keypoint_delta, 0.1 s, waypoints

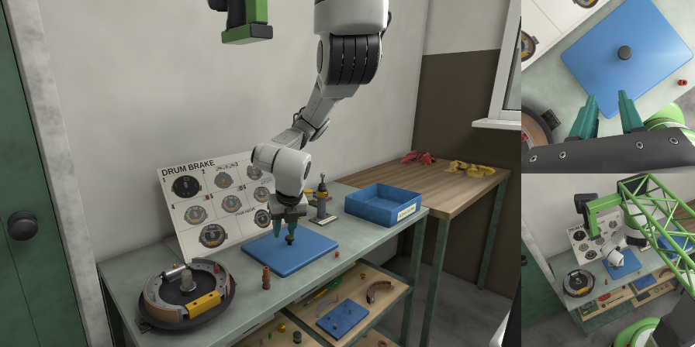R 53 397 752, -8 93 36, 98 1 21, 32. Base. Camera 1313, -1 29 96, 100 3 0

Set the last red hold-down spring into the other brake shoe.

R518507511537501521537500480 B500500500
